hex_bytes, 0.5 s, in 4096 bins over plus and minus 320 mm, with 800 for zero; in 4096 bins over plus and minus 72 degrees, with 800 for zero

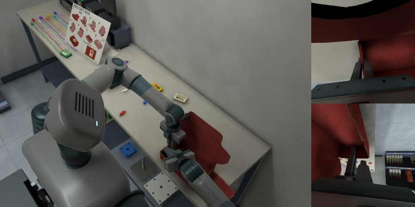R 61 1047 692, -34 55 76, -92 -2 -40, 0. L 87 1120 752, 0 100 0, 66 0 -75, 9. Base. Camera 1988, 1 73 69, 100 -1 0

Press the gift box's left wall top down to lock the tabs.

8577DE8B080C80080DFFF7FB7FF81A800800800F50800800800
